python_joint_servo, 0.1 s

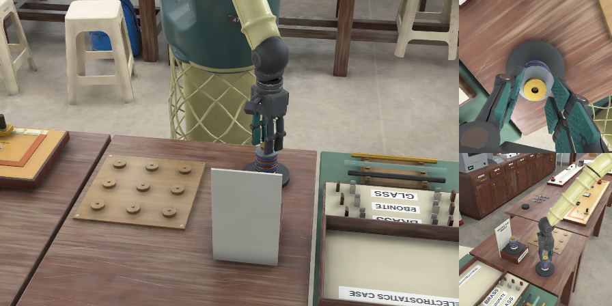R joints 138 -6 15 99 -10 -40 91, 753 -40 112, 0 0 -100, -93 -37 0, 40. Torso joints 630. Base. Camera 1991 -374 935, -82 16 -56, 19 98 0
arm.servo_j([2.412, -0.100, 0.265, 1.726, -0.168, -0.690, 1.584])
arm.gripper.move(0.040)
torso.move(0.630)
base.move(0.000, 0.000, 0.000)

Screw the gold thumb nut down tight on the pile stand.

arm.servo_j([2.387, -0.019, 0.343, 1.728, -0.342, -0.710, 1.275])
